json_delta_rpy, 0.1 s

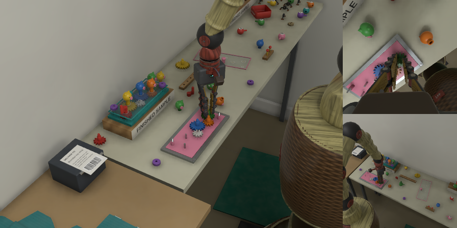R 467 -48 43, -1 0 -100, -81 -59 1, 14. Base. Camera 247 1080 931, 23 -75 -62, -96 -28 -2

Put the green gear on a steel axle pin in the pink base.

{"arm": {"grip": 0.20}}
